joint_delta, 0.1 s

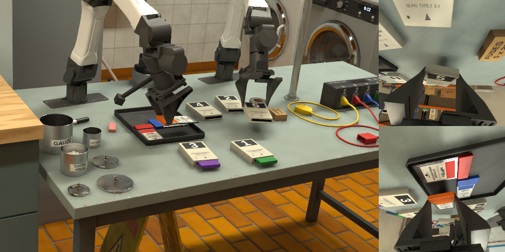R joints 8 14 103 55 63 -73, 403 -213 58, 6 47 -88, -99 13 0, 53. L joints 28 15 104 31 88 -3, 427 106 62, 43 -26 -86, 52 86 1, 70. Camera 1700 -1182 714, -71 59 -38, 60 79 10

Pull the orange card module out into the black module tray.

R494504511482495505495 L493552468456518535489
